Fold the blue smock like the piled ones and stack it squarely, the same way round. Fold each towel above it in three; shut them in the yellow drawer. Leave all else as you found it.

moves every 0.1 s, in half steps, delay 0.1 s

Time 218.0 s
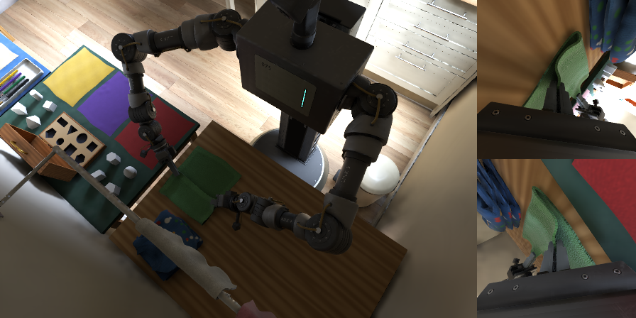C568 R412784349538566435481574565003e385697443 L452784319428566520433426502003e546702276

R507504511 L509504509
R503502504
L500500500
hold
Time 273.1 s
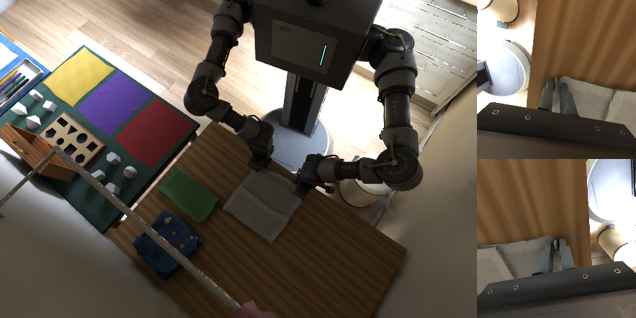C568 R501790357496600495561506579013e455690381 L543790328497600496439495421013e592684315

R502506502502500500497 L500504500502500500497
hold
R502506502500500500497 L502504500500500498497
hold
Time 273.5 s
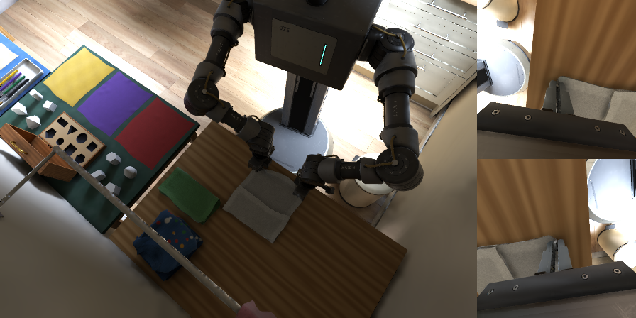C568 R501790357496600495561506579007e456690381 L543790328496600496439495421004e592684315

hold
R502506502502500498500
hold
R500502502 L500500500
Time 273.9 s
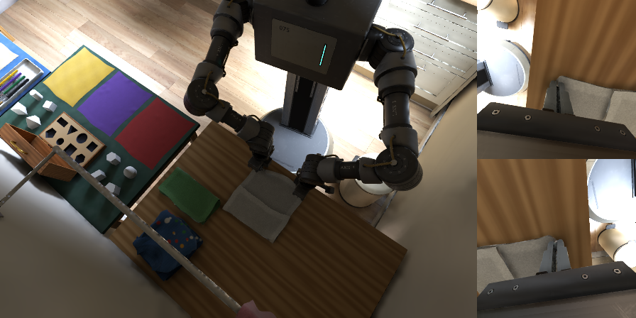C568 R501790357497600495561506579005e455690381 L543790328497600495439494421003e592684315

R496478498502500498500 L499476496502500498500
R491450493504500497500 L493448489504500497500
R488440486504500497492 L488440482
R484448484504500499500 L484448480504500497500e490458503
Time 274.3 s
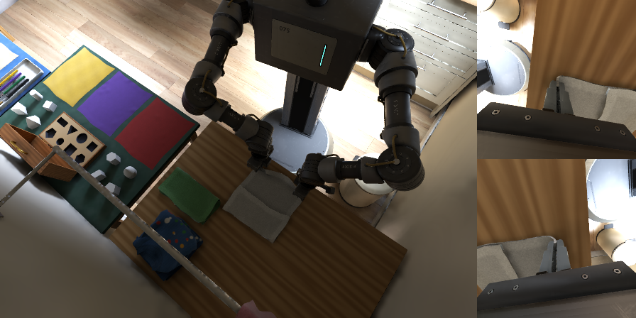C568 R500786356498600497561504579004e453687381 L543786327498600497439496421003e592681315

R482458482504500499500e492462503 L483456478504500497500e488462502
R483460478504500497500 L483460476504500497500e485464504
R479462473505500495500 L481464471504500497500e490472503
R477468471505498495500 L478468469506500497500
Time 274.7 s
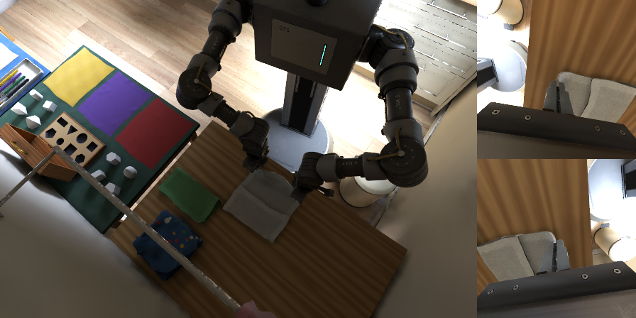C568 R497777353499600499561501579004e451679382 L540777323500600499439499421003e590673315

R472468466503500494500 L472468466506500497500
R472470464503500492500 L472468466506500497500
R470474462503500492500 L470474462508500499500
R469482460503500494500 L467482460508500501500
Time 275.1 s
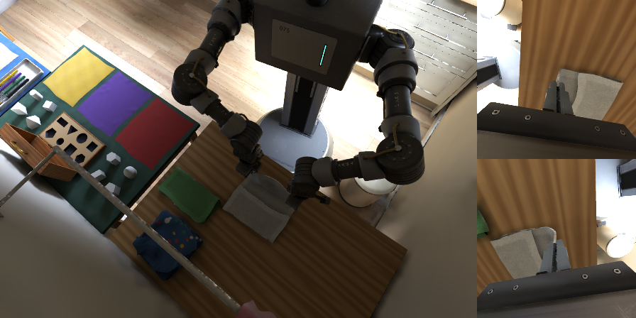C568 R491769346504600502561496579004e449675383 L534769316502600504439505421003e586669316

R467486458501500494500 L465486455506500501500
R467488458501500494500 L465488455506500501500
R465496457499500494500 L465496455504500502500
R467504458497502496500 L465506455501500504500
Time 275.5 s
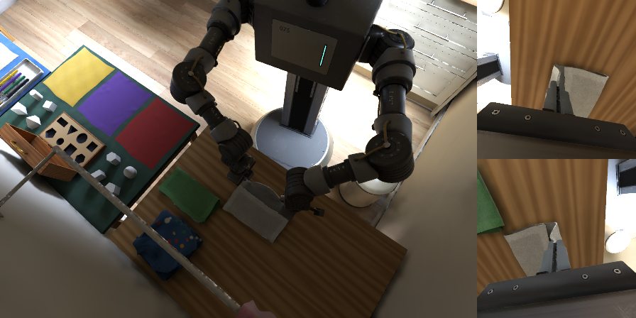C568 R485766338509600504560492579004e449673383 L528766307501600510439508421003e579669318

R467512458494502497500 L467512456501500506500
R469514458494500499500 L467514456501498506500
R471520460492500499500 L469520458499498506500
R474528465492500501500 L470528464497500508500
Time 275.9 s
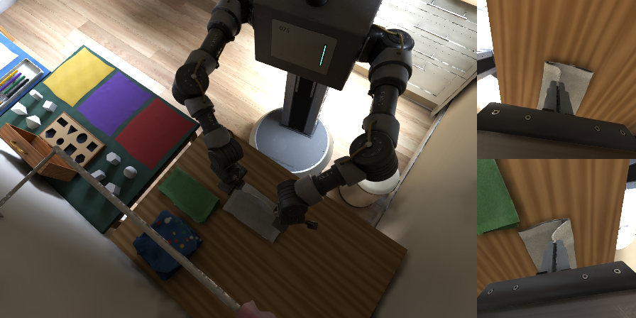C568 R478768329511599501561493579004e450676382 L521767298498599511439508421003e571673320

R472532468492500501500 L472530466497500510500
R474534468490500501500 L474534467497500508500
R479534473492500501500 L479536471495500507500
R484536480494500501500 L482536480495500505500
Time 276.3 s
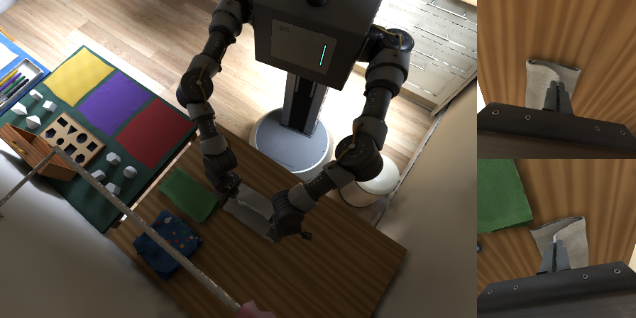C568 R473774322511599495561497579004e452681382 L515774291493599510439503421003e564680322

R488536482494500501500 L488536484497500506500
R488536484494500501500 L488534484497500506500
R491532489 L491534489
R495528493 L493528493
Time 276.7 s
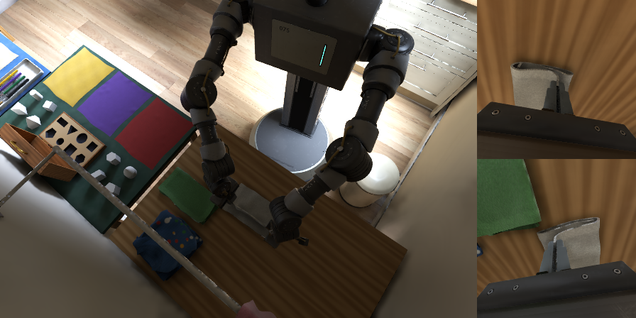C568 R470780319510599492561500579004e454687381 L512780287489599508439500421003e561687324

R499518496 L498518498
hold
hold
L500500500
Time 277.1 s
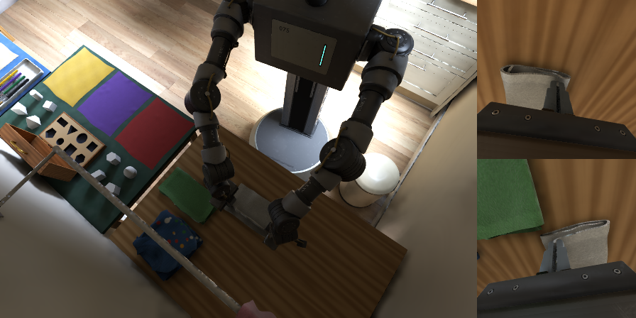C568 R469785317510599491561501580004e456691381 L511785286488599507439498421003e559691326

hold
hold
hold
hold
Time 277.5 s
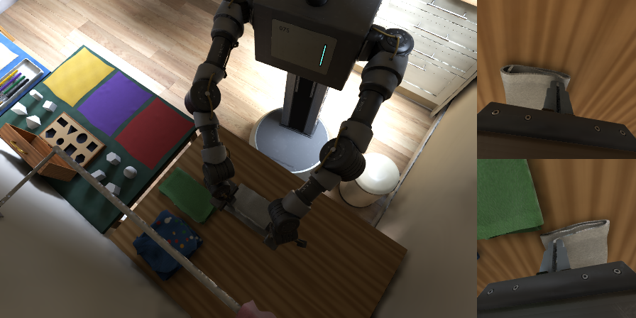C568 R469785317510599491561501580004e456691381 L511785286488599507439498421003e558691326

hold
R496498498498500502518 L497498496498500502519
R493498493496500503500 L495498493
R491498491 L493498491498500504500
R493500491496500501500 L491500491496500503500
R491498489494500503500e496492498 L492498487493500505500
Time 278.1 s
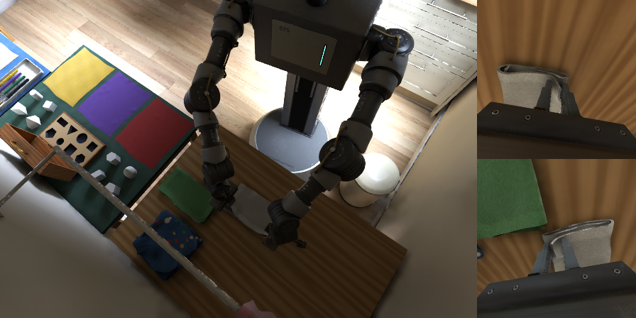C568 R468785316509599489561504579022e456690381 L510785285487599506439497421022e558691326

R490494485493502505500 L488494486493500505500
R488492482491500507500 L488492482491500505500
R488492484491500507500 L488492484491500507500
R488478486487500510500 L490478485487500510500
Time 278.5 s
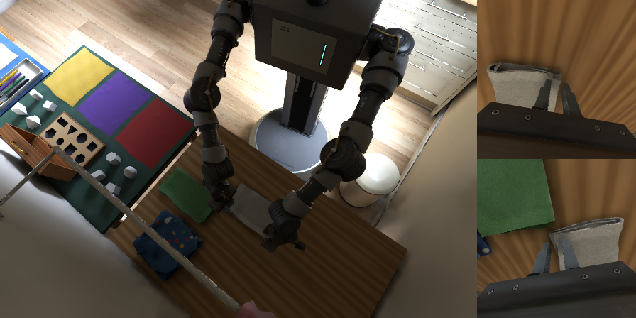C568 R466784313506599484561509579022e456689381 L508784282484599501439491421022e559691325

R491460489482500512500 L491460489484500514500
R499444496478498511500 L499444496484500518500
R501438504477498509500 L504438502485502520500
R503436506475498509500 L503436504485502522500
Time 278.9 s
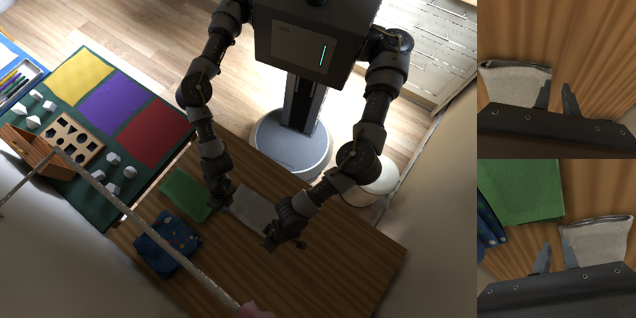C568 R464777311499596473559522577022e449683383 L507777280475596491441478423022e570685320

R503442504475498507500 L503442506487502523500
R502464502485498504500e478470513 L501462504492502515500
hold
hold
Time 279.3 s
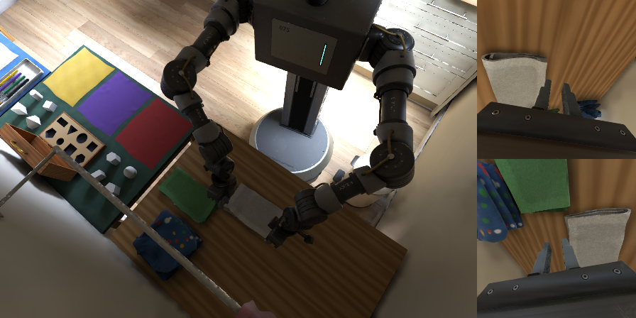C568 R465766312494591458557537573022e440675387 L507766281462591483444463426022e586679316

hold
hold
hold
R502498502
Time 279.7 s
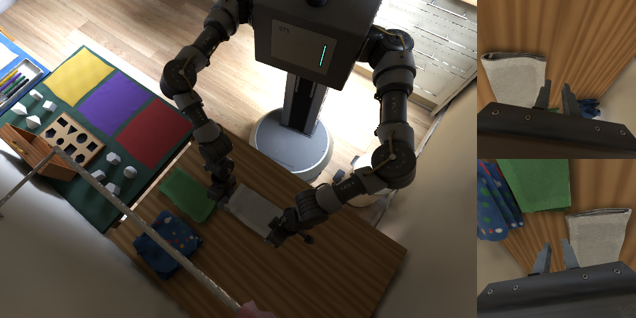C568 R465766312494591459556537574022e441674387 L507766280461591484444463426022e586679316

R502498502
hold
hold
hold
R502490502491490509518 L500488496491504505518e514486498
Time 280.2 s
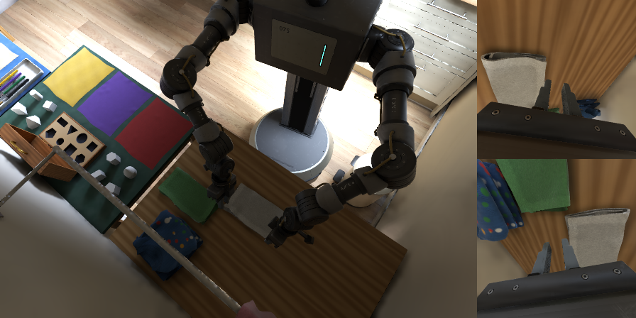C568 R465766312494591459556537574022e441674387 L507766280461591484444463426022e586679316

R502480502484482518500 L499476490480506512500e531484496
R501472504479476524500 L500468484476508515500e543488493
R501472504479476524500 L500472486476508513500
R500470502479476526500 L498468482476508515500
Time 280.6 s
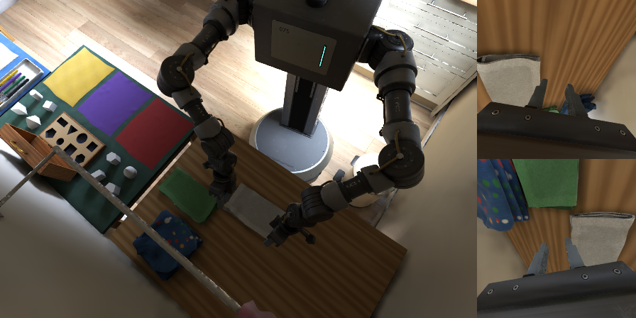C568 R465764312491587452547547575033e439671389 L507763279457587477444454431035e591677315

R501478504481476524500 L498476486476508513500
R500472502479478524500 L496470485476506515500
R501472504479476524500 L496468485476506515500
R503472504479476524500e482496514 L498468486476508515500
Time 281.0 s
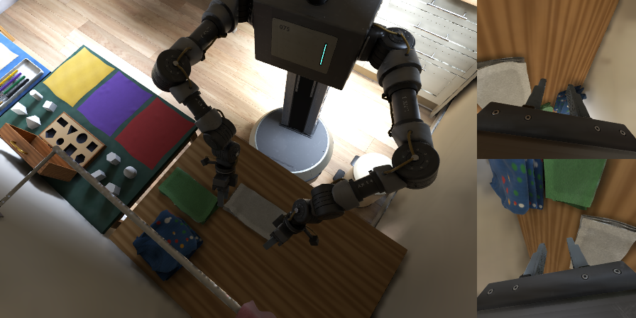C568 R465758313486577438525563573040e437667390 L507757276447578466445438444040e599676314

R504472502481476524500e473508519 L498468486476508513500
R504474502481478524500e467518524 L500470486476508513500
R502472502479476524500e463520524 L496468485476508515500
R503474504479476524500e460524527 L498472486476508515500
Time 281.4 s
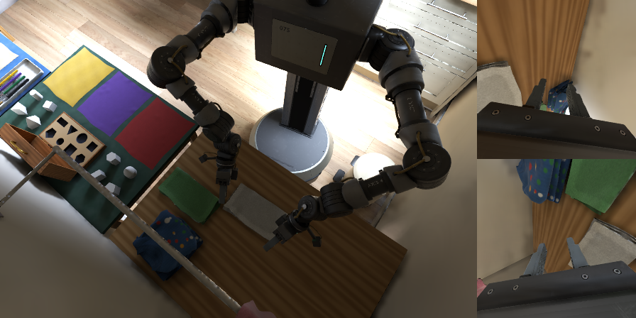C568 R466751313486563424499577564040e432668394 L506750272437564456450423460040e606678314

R503472504479476524500e460522529 L498470488476508515500
R505472505479476524500e464520528 L500468488476508513500
R505472505479476524500e466516530 L500468488476508513500e522510503
R505472505479476524500e468518528 L500468488476508515500e518512502
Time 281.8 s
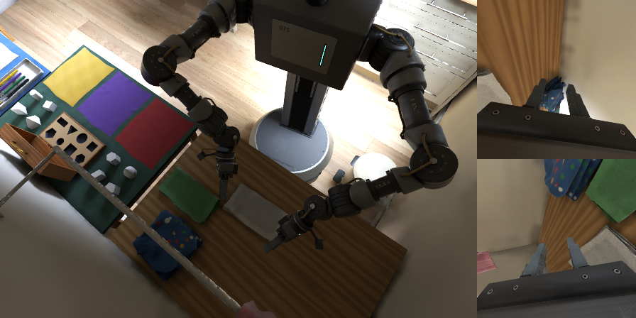C568 R467747314489551415479583552040e424672399 L506745270430551451455414474040e611680315

R506470503479476524500e471518525 L497468490476508515500
R506470501476484527500e485526510 L499472490477506519500
R504466497476494529500e498534502 L501468490479502526500
R507468495476500531500e514536488 L505470493478502530500
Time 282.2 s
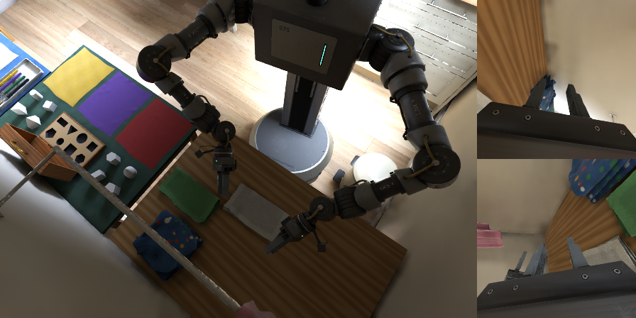C568 R468740315496535406455583533040e419675404 L505737267422533447465407493040e614683315

R507468493474500531500e525536477 L505468493478502532500
R505468495474500531500e534536470 L505468493478502532500
R503468494474500531500e541538465 L505468493478502530500
R503464492474502531500e542546467 L505466495476502529500
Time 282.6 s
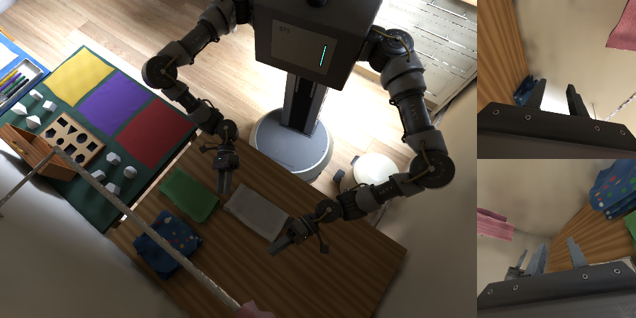C568 R469735314491520402440577521040e423683400 L506732266417512445482402506040e617693316

R507468495474502531500e537560474 L506472497478502530500
R509466495474502529500e523570491 L507470495478502532500
R509466495474500531500e509584509 L507468495478502532500
R507466495474500531500e497590526 L506468497478500530500
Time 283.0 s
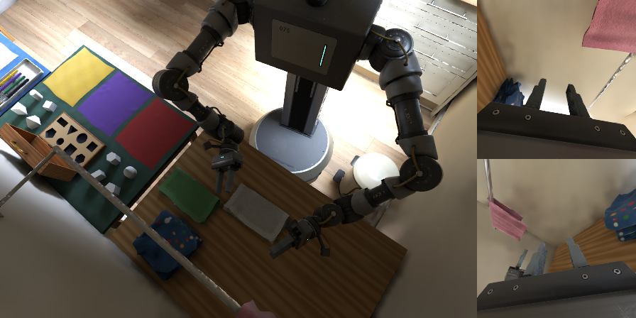C568 R470727313488499401424564509040e429693396 L508725264417483447505403523040e614703318

R504466497474500531500e497582528 L506470497478500530500
R506464497472500531500e503568523 L506468497478502530500
R508466497472502531500e506552515 L508470497478502530500
R510466497474502531500e509540511 L510468497478502530500
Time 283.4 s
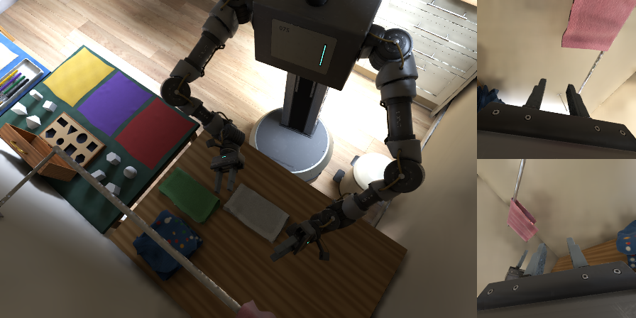C568 R470720313490480403412547499040e428708401 L509719264423459452524410537040e607713320

R510470499476500529500e505530509 L508474499480502528500e446564530
R506478501484500518500e501518508 L506482499486500518500
hold
hold
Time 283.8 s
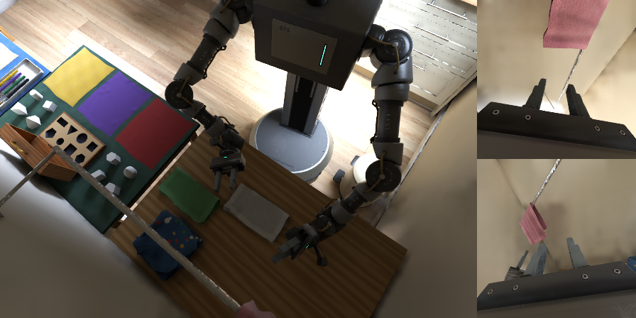C568 R472715312494464407405530494040e429714403 L511714263431440460539422548040e598723325

hold
hold
hold
hold
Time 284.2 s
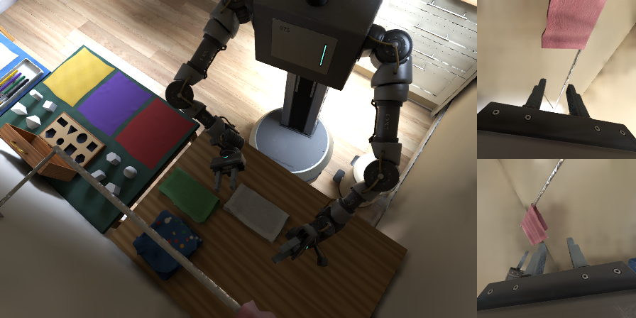C568 R472715312494463407405529494040e430714403 L511713263431439460540422549040e597724325

R498500498 L498500500
hold
hold
hold
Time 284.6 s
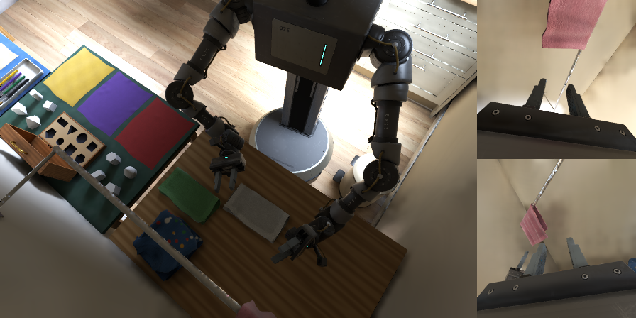C568 R472715312494463407405529494040e430714403 L511713263431440460540422549040e597724325

B504500502
B514500510
B528501522
R499506492 L499506492 B543501534
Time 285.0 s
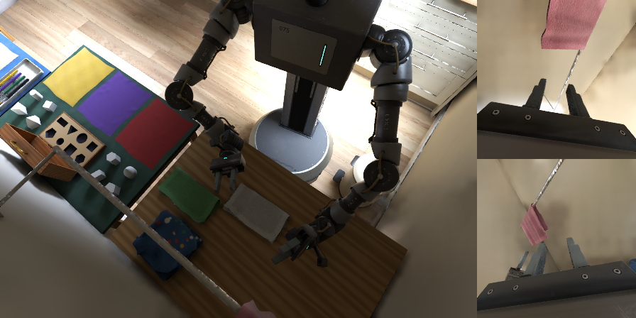C568 R472714311494463407405529494040e429714400 L511713263431439460539422549040e597724324

L501508490 B555502541
R501506490 B561502545
L502502496 B562503548
R502498502500498502500 B560503545
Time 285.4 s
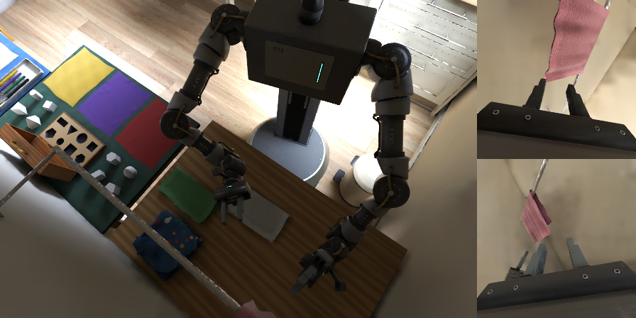C568 R480715282505463407406530483040e427715368 L524714239437440452533422553040e603724311

B553502540
R500498502500500500500 B543501531
L498498504 B529501522
L497492510 B514500511
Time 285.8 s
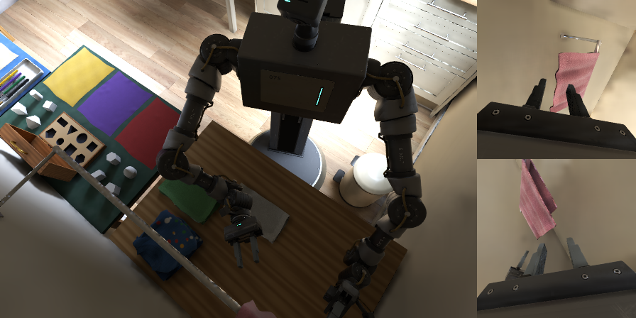C568 R491715255517463408409529472040e429714334 L541714216442440445527422556040e610724297

R499494510 L497494510
hold
hold
hold
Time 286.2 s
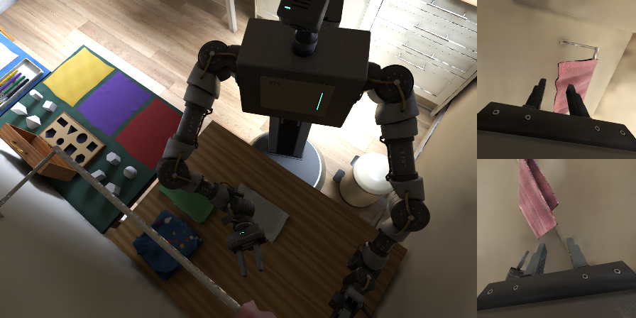C568 R493714252518463409409529470040e429714329 L543713214444439444526422557040e611724295

L501504494
hold
hold
hold
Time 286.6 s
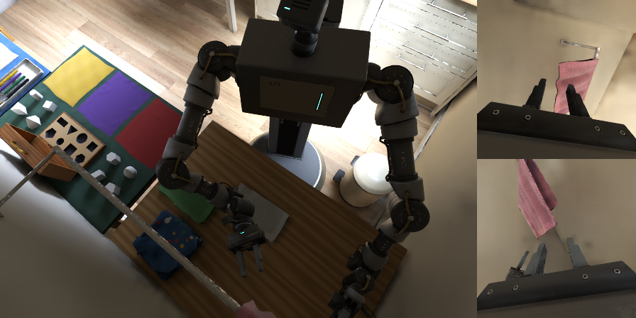C568 R493715251518463409409529470040e429714329 L543714213444440444526422557040e611724295

hold
hold
R502486486e496498501 L495486491
R503470472498498502500e492494501 L488470482e495492495
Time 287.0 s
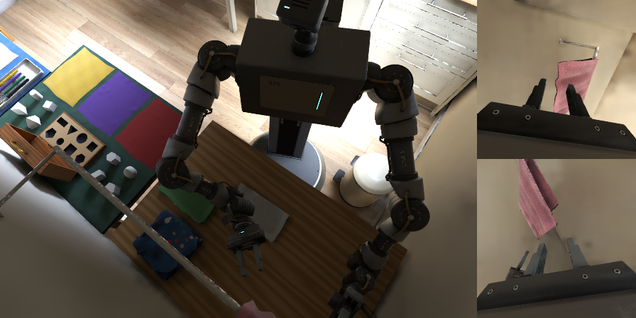C568 R493715251518463409409529470040e429714329 L543714214444440444526422557040e611724295

R502462464498496502500e490490501 L483458478
R502464464498496502500e490490501 L483462476500502500500
R502464464498496502500e494484497 L485462476
R504466466500496502500 L487466478
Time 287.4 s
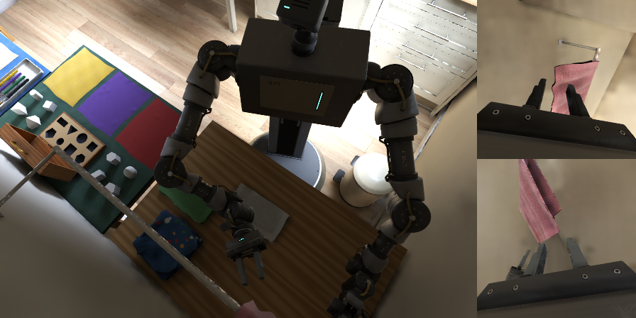C568 R494708245520462410409528468040e428713329 L540707210443439444526422557040e609721294

R503478478 L492476487
R503492492
hold
hold
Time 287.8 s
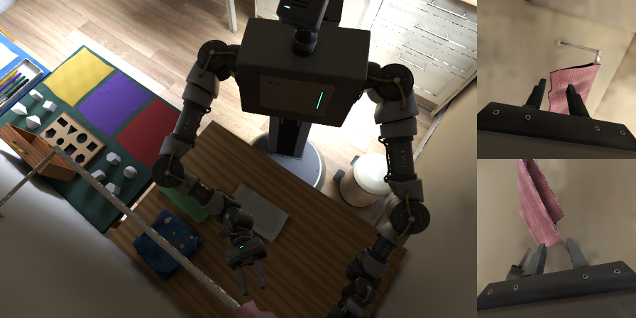C568 R495704240522462410410527466040e428710328 L538702207443439444527422557040e607719292

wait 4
L502500500
hold
hold
hold
R501494488 L493492495
R505490476 L487484488
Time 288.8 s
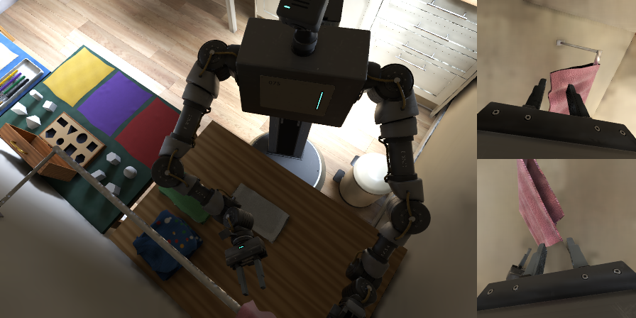C568 R495704240522462410410527466040e428710328 L539702207443439444527422557040e607719292

R508486469 L482480484
R508488471 L482484484
R508488471 L482482484
R507488473 L486482486
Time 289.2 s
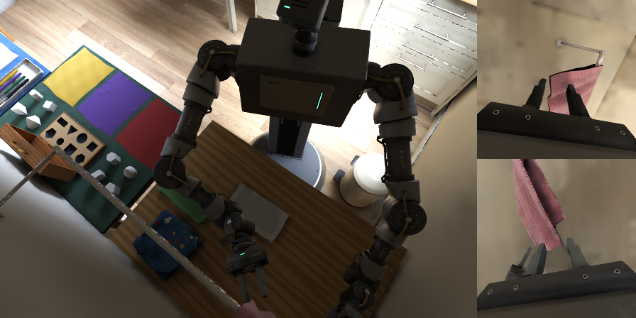C568 R496702235522462410410527466040e430708326 L536699204443439444527422557040e603718291

R504492482 L491486491
hold
hold
hold
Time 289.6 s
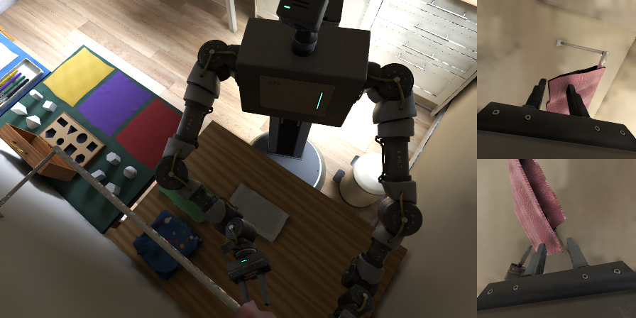C568 R497700231522462410410527466040e432707325 L534697202443439444527422557040e600716291

hold
R500498500498500500493 L500500500500500500493
hold
L500500500500500500493
R500500500500500500493
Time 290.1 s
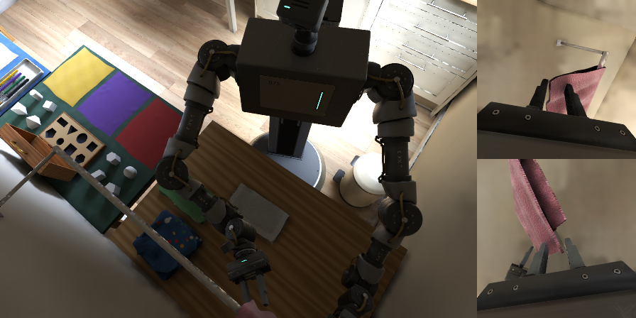C568 R497700231522461410410527466033e432707325 L534697201443439444527422557028e600716291

L500500502500500500493
R500500502500500500493
L500500500500500500493
R500500500500500500493
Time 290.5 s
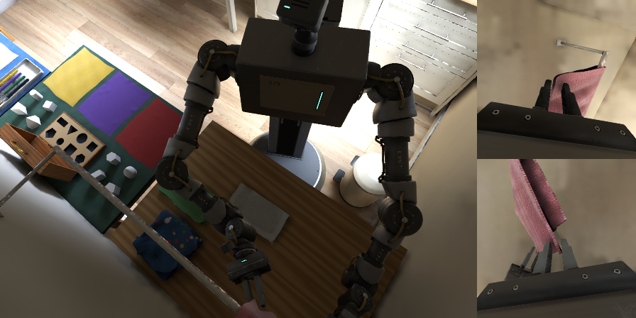C568 R497700231522461410410527466019e432707325 L534697202443439444527422557015e600717291

L498500500500500500495
R500500500500500500496
L500500502500500500497
R500500502500500500497
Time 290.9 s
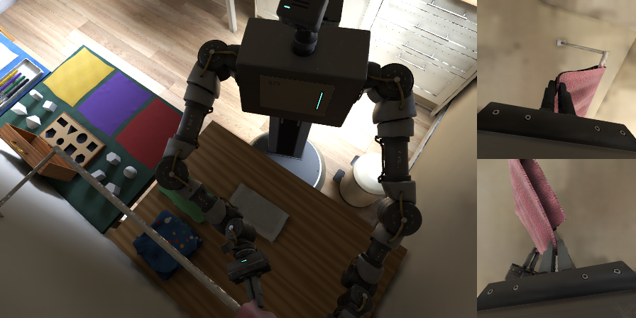C568 R497700231522461410410527466006e432707325 L533697201443439444527422557004e600717291

L502498500500500500497
L500498500
R500500500
R500500500500500500497
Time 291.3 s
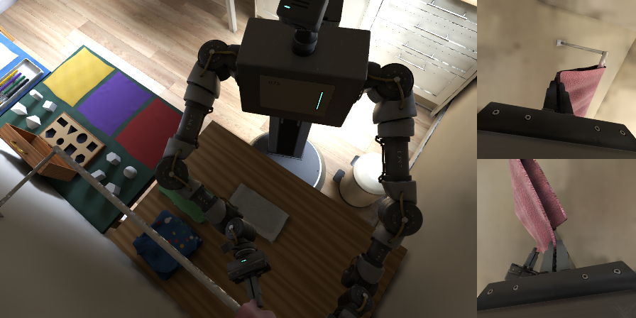C568 R497700231522461410410527466003e432707325 L534697202443439444527422557003e600716291

hold
hold
hold
hold
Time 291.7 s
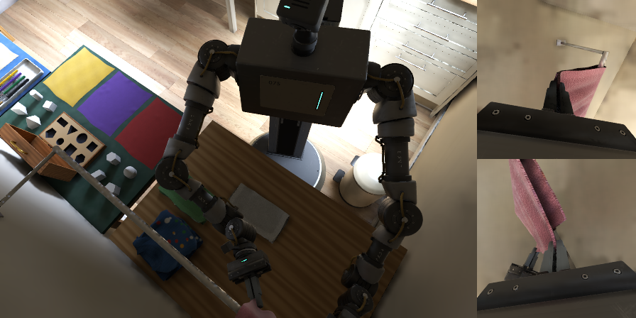C568 R497700231522461410410527466003e432707325 L534697202443439444527422557003e600716291

R502498500
hold
hold
hold
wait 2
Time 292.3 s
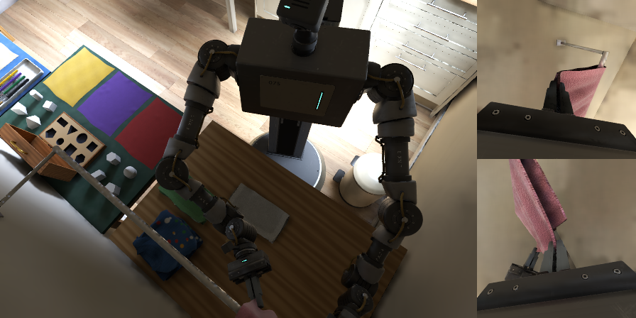C568 R497700231522461410410527466003e432707325 L534697202443439444527422557003e600716291

hold
hold
R500494502e498484498 L500494500
R500478502e498472498 L500478500e500480500
R500460500e498460500 L500460500e502462500
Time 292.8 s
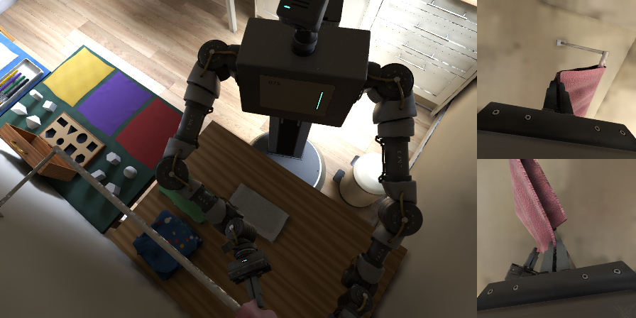C568 R497700231522461410410527466003e432707325 L533697202443440444527422557003e600716291

R500448500e498452500 L502446502e504450499
R500446502e496450500 L501446504e506448499
R500448502e498450500 L500448502e502450498
R500462500e500458500 L500462500e494460501
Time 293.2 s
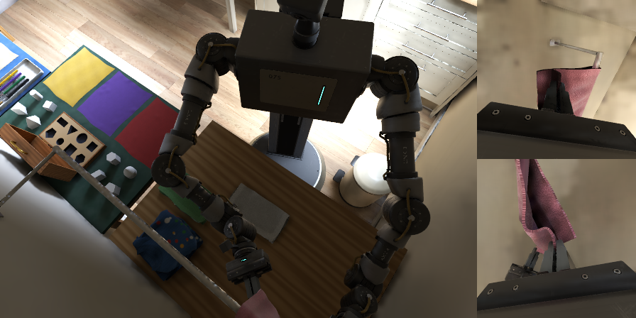C568 R497690231522461410410527466003e432697324 L534687202443439444527422557003e601707290

R500480500e502474500 L500478500e492476503
Re502492502
hold
hold
